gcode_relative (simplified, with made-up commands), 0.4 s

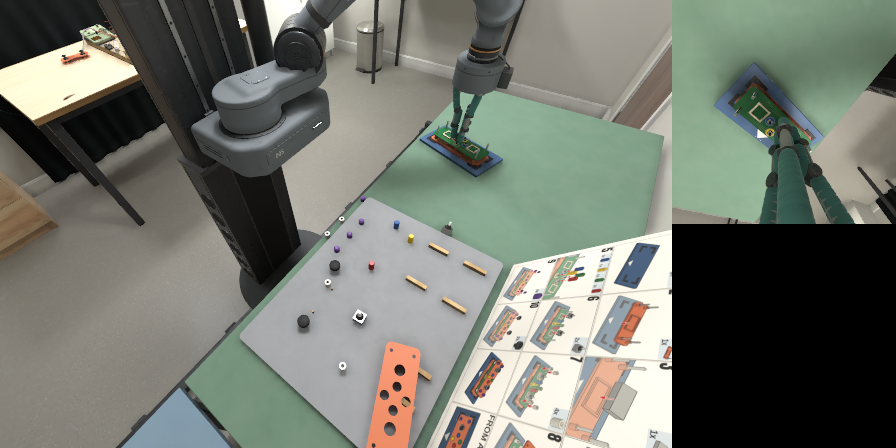R 421 380 67, 1 1 -100, -30 -95 -1, 11. Base. Camera 605 -362 572, -41 47 -78, 79 61 -5

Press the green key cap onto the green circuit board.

G91 G1 X0.8 Y-0.3 Z-3.0 A0.0 B0.0 C0.0 S6.5
